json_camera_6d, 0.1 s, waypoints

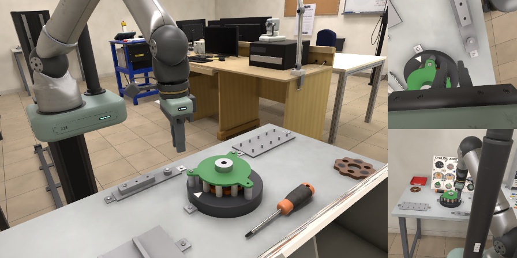R -35 36 612, 6 91 41, -34 -36 87, 20. Base. Camera 389, -6 -91 -40
{"arm": {"position": [-0.035, 0.036, 0.612], "rotation": [-0.939, 0.192, -0.286, -0.339, -0.363, 0.868], "gripper": 0.020}, "base": [0.000, 0.000, 0.000]}

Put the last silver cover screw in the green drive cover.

{"arm": {"position": [-0.099, 0.044, 0.602], "rotation": [-0.636, 0.342, -0.692, -0.770, -0.215, 0.601], "gripper": 0.020}, "base": [0.001, 0.000, 0.000]}
